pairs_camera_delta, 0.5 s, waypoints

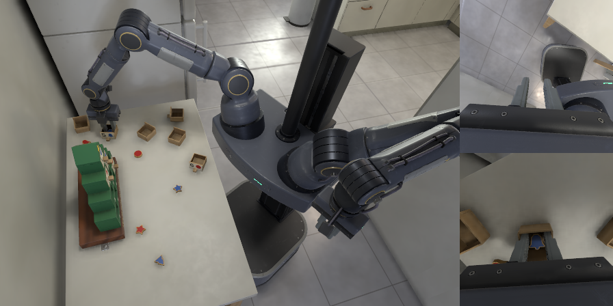R -490 -99 1276, -6 60 79, 100 3 5, 26. L 239 189 777, -7 60 80, -68 -61 41, 25. Base. Camera 1012, 7 -60 -80

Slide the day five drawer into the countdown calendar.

R: position x=+2 y=-14 z=-29 rotation rx=+0.2 ry=-0.1 rz=+0.1 grip=+40 | L: position x=+0 y=+0 z=+0 rotation rx=+0.0 ry=-0.1 rz=+0.0 | base forward=+0 left=+0 turn_left=+0.1
